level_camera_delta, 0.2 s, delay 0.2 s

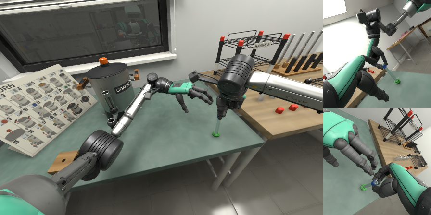R 198 320 325, 0 100 -7, 56 6 83, 8, tips 14 34 124, 24 59 126, 6 55 125, -10 43 56, -22 42 51. L 119 313 377, 60 75 -28, -67 66 33, 96, tips 15 12 123, 24 -106 124, 6 -106 126, -10 -39 65, -21 -39 59. Base. Head 20 24. Camera 1181, -6 63 77, 100 9 0

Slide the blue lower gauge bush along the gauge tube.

R502493500502502501492t503514496i497487495m500499499r500500500l500500500 L499494500500500500487t500487501i500512501m500509499r500499501l500500500 B500500500 E500500
